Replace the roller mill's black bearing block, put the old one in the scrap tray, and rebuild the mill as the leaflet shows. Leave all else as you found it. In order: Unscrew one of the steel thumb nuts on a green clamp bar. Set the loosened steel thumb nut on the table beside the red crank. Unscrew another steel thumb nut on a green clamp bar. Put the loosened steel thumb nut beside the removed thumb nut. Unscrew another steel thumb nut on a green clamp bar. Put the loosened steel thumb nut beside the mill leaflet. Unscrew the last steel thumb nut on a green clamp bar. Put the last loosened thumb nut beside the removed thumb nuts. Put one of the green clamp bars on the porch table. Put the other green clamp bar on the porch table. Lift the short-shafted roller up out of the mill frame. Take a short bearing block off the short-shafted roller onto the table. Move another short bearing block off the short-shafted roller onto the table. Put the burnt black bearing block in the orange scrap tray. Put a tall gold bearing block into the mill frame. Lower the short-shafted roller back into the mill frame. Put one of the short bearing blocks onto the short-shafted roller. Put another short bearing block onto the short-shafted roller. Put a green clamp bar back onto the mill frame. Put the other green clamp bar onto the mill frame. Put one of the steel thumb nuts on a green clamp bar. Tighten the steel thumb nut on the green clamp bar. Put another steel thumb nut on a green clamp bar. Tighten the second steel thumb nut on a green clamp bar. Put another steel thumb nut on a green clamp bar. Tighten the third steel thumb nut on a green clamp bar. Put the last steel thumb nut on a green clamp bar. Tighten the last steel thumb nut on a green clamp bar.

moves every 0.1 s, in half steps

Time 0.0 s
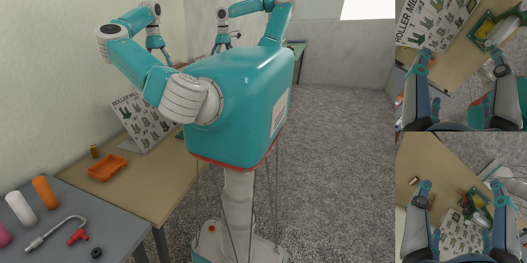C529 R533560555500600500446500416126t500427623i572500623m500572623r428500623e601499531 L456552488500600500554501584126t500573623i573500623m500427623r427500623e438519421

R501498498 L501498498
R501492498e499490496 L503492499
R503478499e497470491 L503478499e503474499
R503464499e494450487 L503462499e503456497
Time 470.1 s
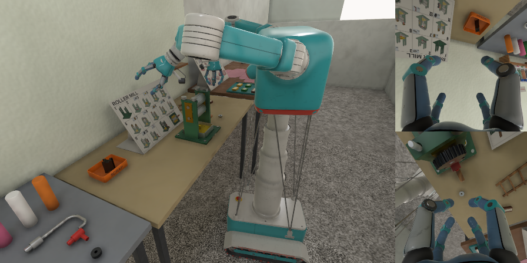C529 R520596559499600500517500599040t500473623i527500623m500527623r473500623e554524620 L450562461424564508537554424096t500555623i555500623m500445623r445500623e504516387

R522542516501464498500
R518546514501464498500
R515552511500464500500
R515554511499466502500
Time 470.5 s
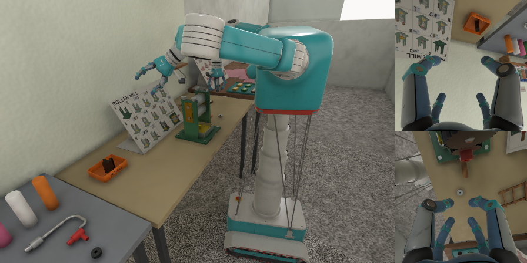C529 R525608562500600500486500599040t500473623i527500623m500527623r473500623e556530623 L450562461424564508537554424096t500555623i555500623m500445623r445500623e504516387

R514556509500466500500
R513556511502464501500
R512556508500464500500
R512556508500464500500e498522499
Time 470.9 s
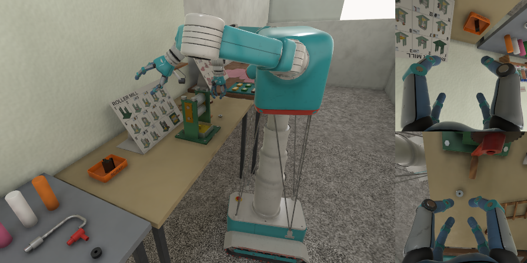C529 R527619564500600500464500593040t500473623i527500623m500527623r473500623e556537624 L450562461424564508537554424096t500555623i555500623m500445623r445500623e504516387

R512554508499464502500
R512552508499464502500
R512552508500464500500
R510552507500466500500
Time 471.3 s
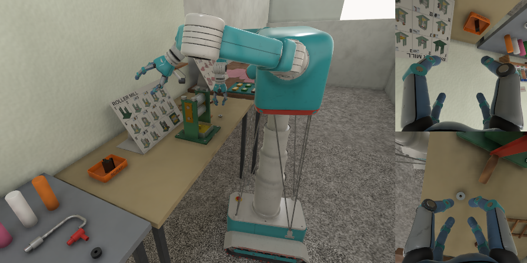C529 R530632567500600500437500578040t500473623i527500623m500527623r473500623e556542624 L450562461424564508537554424096t500555623i555500623m500445623r445500623e504516387

R507554504500466500500
R507558504502464501500
R505552504500468500500
R503544503499474502500
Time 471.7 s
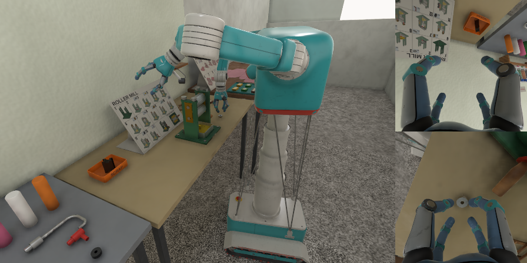C529 R531644568500600500420500560040t500473623i527500623m500527623r473500623e555549622 L450562461424564508537554424096t500555623i555500623m500445623r445500623e504516387

R504532501499482502500
R503518499500490500500
R502508501500496500500
R502502501500498500500
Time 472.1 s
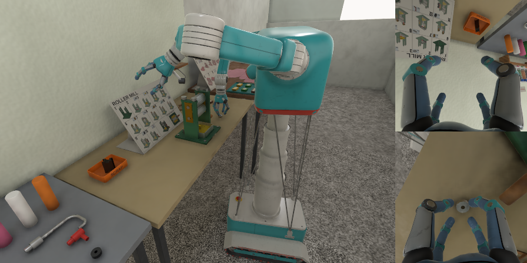C529 R531648568500600500416500554040t500473623i527500623m500527623r473500623e554552621 L450562461424564508537554424096t500555623i555500623m500445623r445500623e504516387

hold
hold
hold
R496510499t500501499i497500499m500497499r502500499
R494520498t500506498i490500497m500491497r509500497
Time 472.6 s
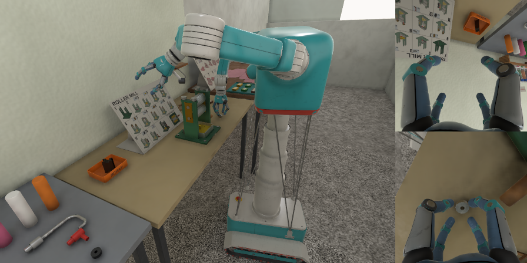C529 R531650568500600500416500554038t500474622i526500623m500526622r474500622e554553621 L450562461424564508537554424096t500555623i555500623m500445623r445500623e504516387

R496524499t500502499i497500499m500497499r503500499
R498520499t500506498i492500497m500492497r508500497
R502512501t500497502i503500502m500504502r496500502
Rt500502500i496500499m500496499r503500499
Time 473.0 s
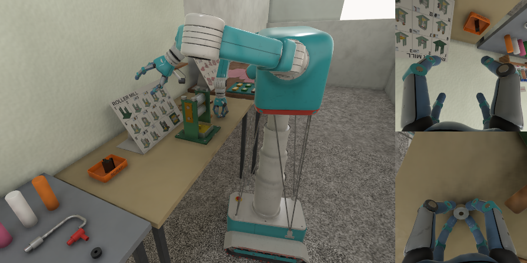C529 R531654568500600500416500554031t500477622i521500622m500521621r478500621e553556620 L450562461424564508537554424096t500555623i555500623m500445623r445500623e504516387

Rt500497502i505500502m500505502r495500502
Rt500502501i499500502m500499502r501500502
Rt500503501i499500502m500499502
R500500500i496500501m500497501r503500501
Rt500505500i495500500m500495500r505500500
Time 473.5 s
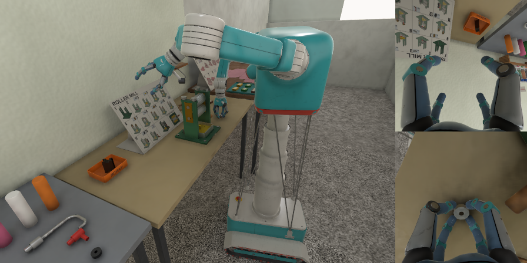C529 R530654568500600500416500554028t500479623i520500624m500521623r478500623e553556620 L450562461424564508537554424096t500555623i555500623m500445623r445500623e504516387

Rt500503499i495500498m500496498r504500498
Rt500507497i489500495m500490496r510500496
Rt500509495i485500492m500486493r514500493
Ri487500493r513500494
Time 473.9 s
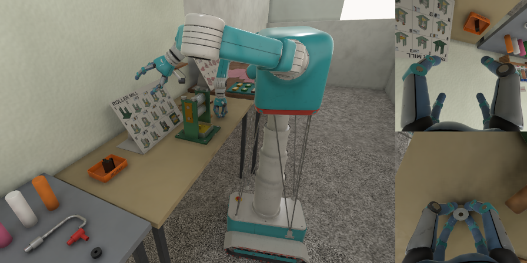C529 R530654568500600500416500554021t500482622i517500623m500517622r482500622e553556620 L450562461424564508537554424096t500555623i555500623m500445623r445500623e504516387

Ri487500494
Rt500508497
hold
hold
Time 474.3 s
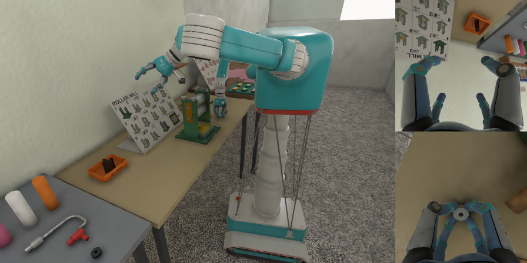C529 R530654568500600500416500554021t500483622i517500622m500517622r482500622e553556620 L450562461424564508537554424096t500555623i555500623m500445623r445500623e504516387

R503482499500498500500
R503464499500492500500
R501444498500482500500e496454505
R501430498502472501500e494440504
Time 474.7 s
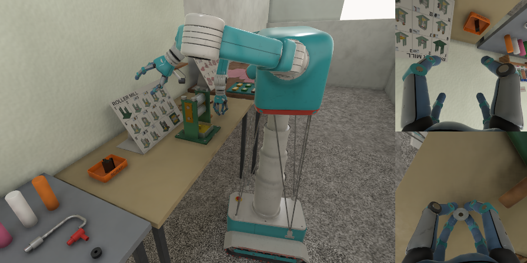C529 R531649568500600500414500550021t500483623i517500622m500517622r482500622e553551621 L450562461424564508537554424096t500555623i555500623m500445623r445500623e504516387

R499422496502466501500
R500422494500464500500
R497420491500464500500
R495420490501464498500
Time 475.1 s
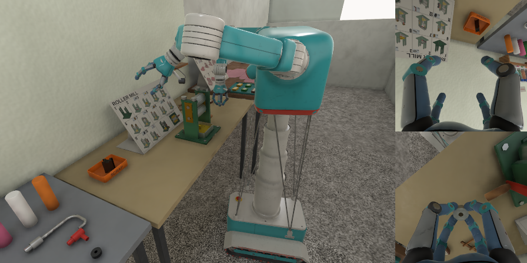C529 R529630566499600500403499524021t500483623i517500622m500517622r482500622e554538622 L450562461424564508537554424096t500555623i555500623m500445623r445500623e504516387

R494422487503462499500
R492422485502462501500
R493422483500464500500
R493420483500464500500
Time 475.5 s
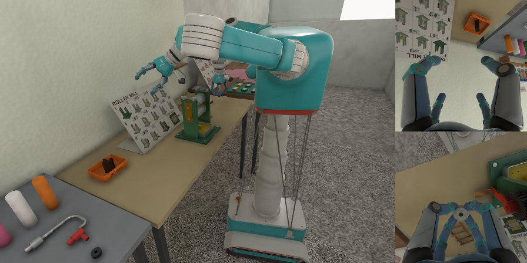C529 R527614563500600500400500497021t500483623i517500622m500517622r482500622e554526621 L450562461424564508537554424096t500555623i555500623m500445623r445500623e504516387

R493422483500464500500e502448486
R491426482503464499500
R487432477503464499500
R484440472500464500500
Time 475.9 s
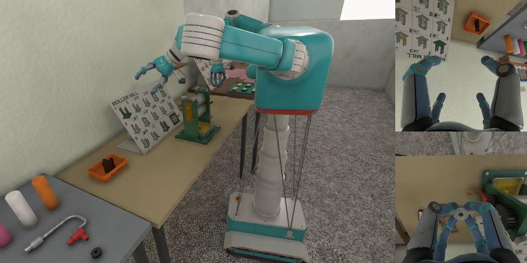C529 R525598559500600500405500470021t500483623i517500622m500517622r482500622e554516618 L450562461423564508537554424096t500555623i555500623m500445623r445500623e504516387

R480448464500464500500
R478456457500464500500
R472464451500464500500
R467472445500464500500
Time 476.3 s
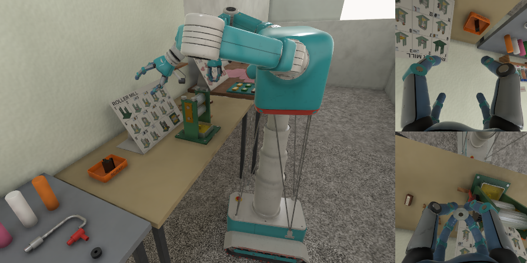C529 R519588550500600500416500445021t500483623i517500622m500517622r482500622e549513612 L450562461424564508537554424096t500555623i555500623m500445623r445500623e504516387

R465482440500464500500
R464488436500464500500e453498443
R468492443502468501500e460498447
R474496456502474501500e470500457
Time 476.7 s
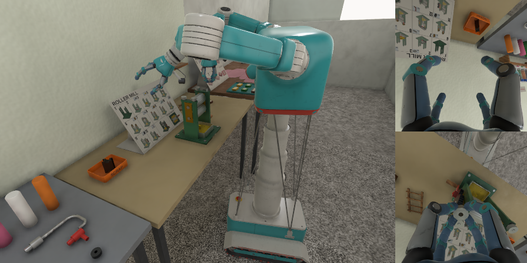C529 R511585537500600500433500426021t500483623i517500622m500517622r482500622e539512601 L450562461424564508537554424096t500555623i555500623m500445623r445500623e504516387

R482500471500484500500
R489504482497492501500
R497502491
Rt500509496i488499495m500488495r512499495
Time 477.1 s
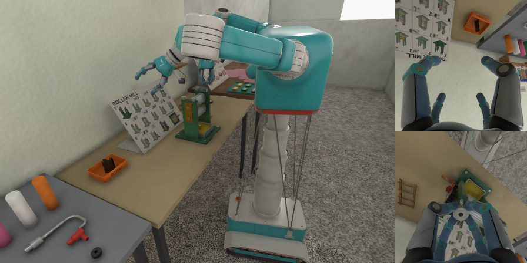C529 R508586533500600499440499420021t500483623i517500622m500517622r482500622e536513597 L450562461424564508537554424096t500555623i555500623m500445623r445500623e504516387

R503498499
hold
hold
R501500498
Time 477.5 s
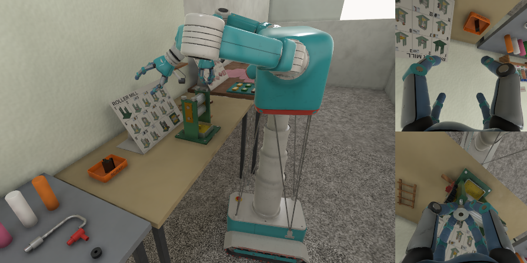C529 R508586533499600499439499420021t500483623i517500623m500517623r482500622e536513597 L450562461424564508537554424096t500555623i555500623m500445623r445500623e504516387

R501504498
R501508498
R501510498
R501510498
